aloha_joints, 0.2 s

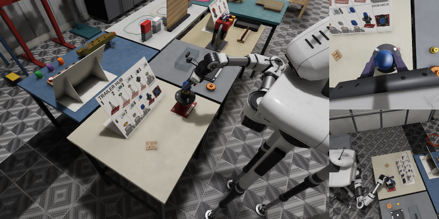R joints 81 94 -70 136 -90 77 35, 652 -32 203, 46 18 -87, 37 -93 0, 48. Torso joints 600. Base. Camera 192 643 944, 44 -47 -77, -73 -68 0
[1.415, 1.642, -1.219, 2.365, -1.564, 1.335, 0.614, 0.43, 0.600, 0.000, 0.000, 0.000]

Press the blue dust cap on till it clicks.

[1.414, 1.644, -1.218, 2.366, -1.564, 1.336, 0.618, 0.32, 0.600, 0.000, 0.000, 0.000]
